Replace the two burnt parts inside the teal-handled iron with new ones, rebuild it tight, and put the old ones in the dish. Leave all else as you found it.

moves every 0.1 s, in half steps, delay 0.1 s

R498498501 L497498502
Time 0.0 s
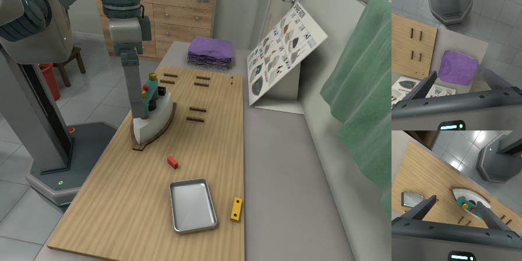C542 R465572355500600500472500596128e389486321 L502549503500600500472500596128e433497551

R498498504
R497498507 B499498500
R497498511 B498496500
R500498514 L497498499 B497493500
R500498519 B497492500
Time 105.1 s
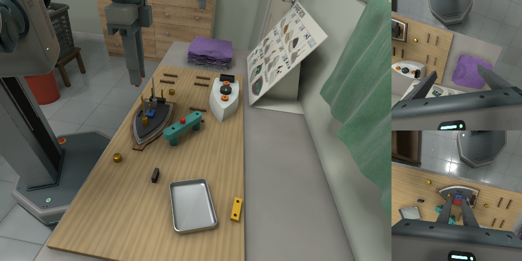C542 R462576375500600499513501599028e416482310 L499549479500600500472500596128e430497526

R493614507
R495584503
R497548502
R497522502
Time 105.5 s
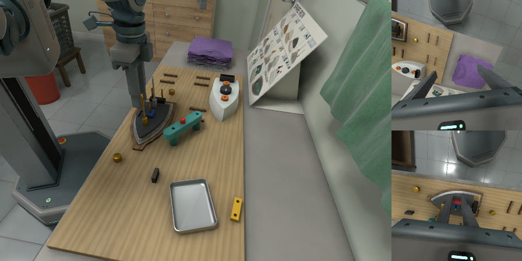C542 R461593376500600500516500599028e423486311 L499549478500600500472500596128e430497526

hold
hold
hold
R498508501
R498518501
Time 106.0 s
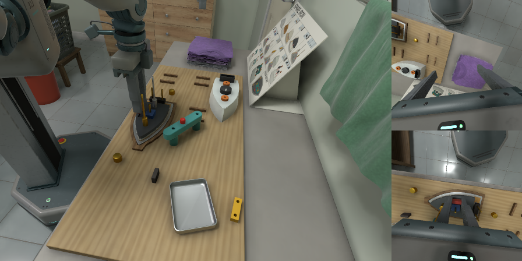C542 R461595376500600500516500599028e424486311 L499549478500600500472500596128e430497526

R498526501
R498526501
R497518502
hold
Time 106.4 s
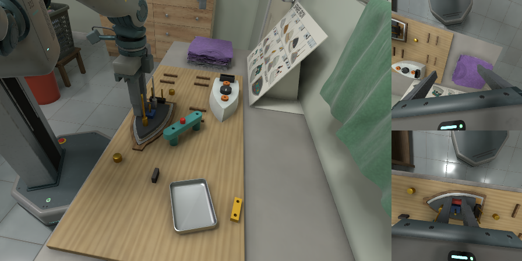C542 R461599376500600500516500599028e427488312 L499549478500600500472500596128e430497526

hold
hold
hold
R497500499500500500513
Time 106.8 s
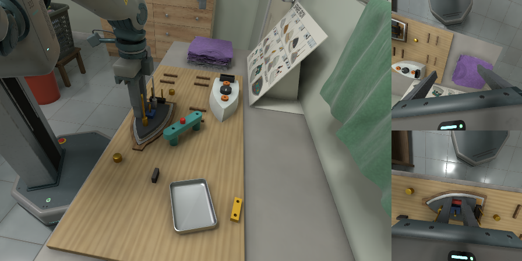C542 R461600376500600500516500599028e427488312 L499549478500600500472500596128e430497526

hold
hold
hold
R497482502
R497456502
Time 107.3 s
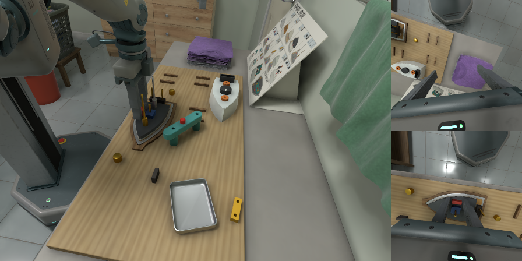C542 R461600376500600500516500599041e426488312 L499549478500600500472500596128e430497526

R500420504500492500500
R504388510500478500500
R508372521500450500500
R514370534498418501500
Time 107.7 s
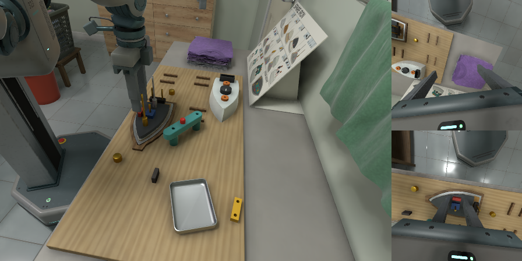C542 R462588376501600500510500599041e420484311 L499549478500600500472500596128e430497526

R520386544498390501500
R524408551498372501500
R527442554500364500520
R528476553500360500500
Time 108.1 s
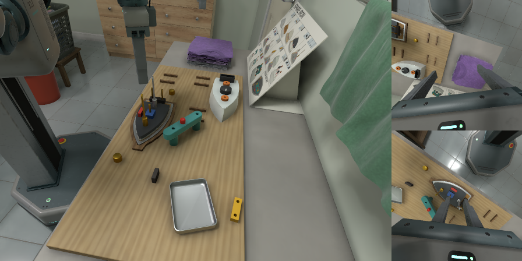C542 R465571383500600500455501589044e422482314 L499549478500600500472500596128e430497526

R526520550501368502500
R524566546500380500500
R519602538500406500500e583552524
R511622526500434500500
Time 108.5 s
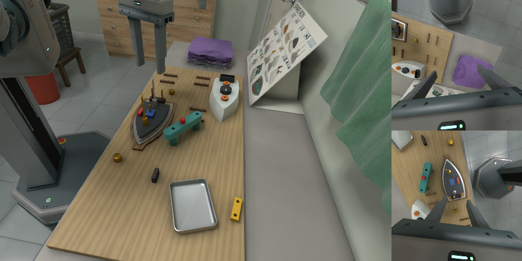C542 R470574390500600500408500539061e433487318 L499549478500600500472500596128e430497526

R505614516500460500500
R500592507502480499500
R498560504
R497532502
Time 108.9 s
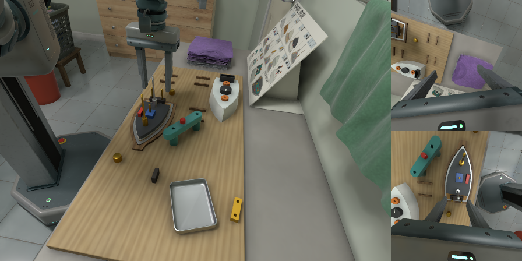C542 R471592393500600499401500516061e441494320 L499549478500600500472500596128e430496526

R497512502
hold
hold
hold
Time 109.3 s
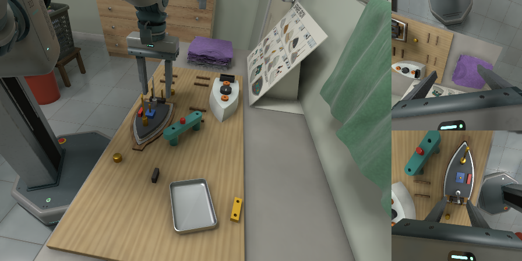C542 R471595393500600500401500516061e442495320 L499549478500600500472500596128e430496526

R498510501
R498522501
R498528501
R498526501
R498516501
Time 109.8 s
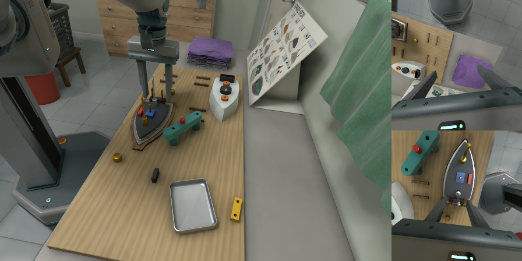C542 R471599393500600500401500516061e443496321 L499549478500600500472500596128e430496526

hold
hold
R497498502500500500460
R498498501500500500460
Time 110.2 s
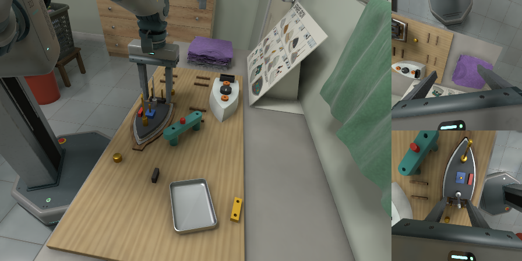C542 R471600393500600500401500516049e444496321 L499549478500600500472500596128e430496526

R498500501500500500460
R498500501500500500490
R498500501500500500490
R498500501500500500490
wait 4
R498470501
R498436501
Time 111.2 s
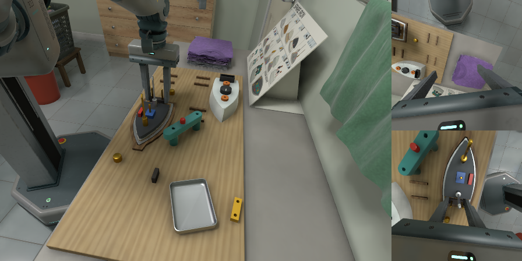C542 R471600393500600500401500516049e444496321 L499549478500600500472500596128e430497526

R497394502e465468489
R497366499e456462490
R500354493e452462487
R509358480e453468485
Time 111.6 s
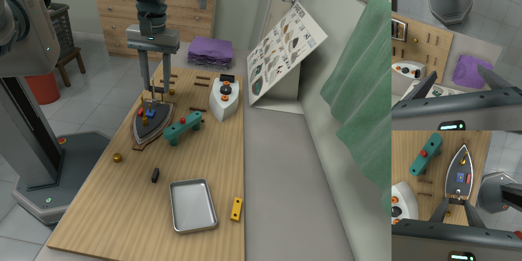C542 R471584393500600500401500516049e437491318 L499549478500600500472500596128e430497526

R528390447e459494469
R548430414e468522452
R561476387e478550441
R570510374
